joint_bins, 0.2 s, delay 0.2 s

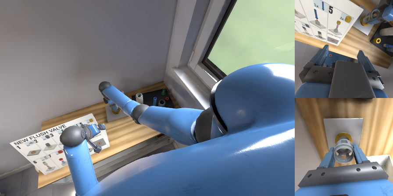R joints -18 38 49 0 -87 -70, 617 -36 112, 0 0 -100, -100 2 0, 56. L joints -17 -6 137 0 -111 24, 403 115 263, 33 -10 -94, 9 -99 14, 94. Torso joints 792. Base. Camera 92 -35 905, 48 -27 -83, -50 -87 0

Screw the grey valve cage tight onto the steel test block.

128 129 126 128 129 128 141 128 128 127 128 128 128 255 128 128 128 128
